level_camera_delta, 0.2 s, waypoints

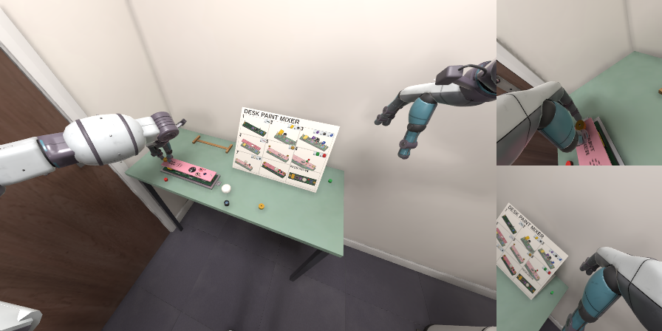R 393 276 367, 0 100 0, 16 0 99, 119, tips 21 -14 152, 30 130 154, 6 130 155. L -409 579 575, 1 100 -2, 93 -1 -36, 10, tips 24 -37 152, 24 -80 154, 9 -56 85. Base. Head 9 48. Camera 645, 0 74 67, 100 0 0

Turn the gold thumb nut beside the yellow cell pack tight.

R500500500 L500500500500500500490t500488498i501512498m500500502 B500500500 E500500
